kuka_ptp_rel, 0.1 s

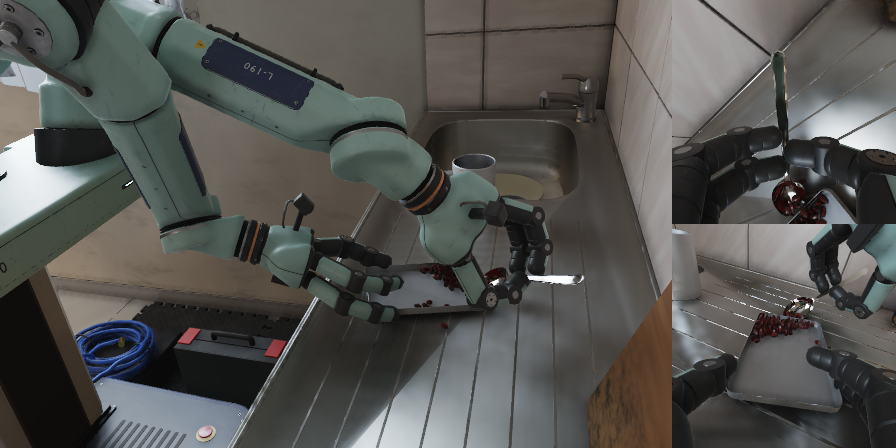R joints -6 68 9 122 160 86 -152, 679 23 26, 87 28 -41, 34 -93 10, 86, tips 0 -60 176, 15 32 176, -15 65 178. L joints -50 91 -65 65 21 29 71, 873 11 59, 62 26 -74, -33 -78 -54, 0, tips 0 11 159, 15 -11 161, -15 -8 160. Torso joints 540. Camera 865 -605 469, -32 82 -47, 94 31 -11

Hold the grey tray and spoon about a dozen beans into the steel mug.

R: GRIP(70.9)
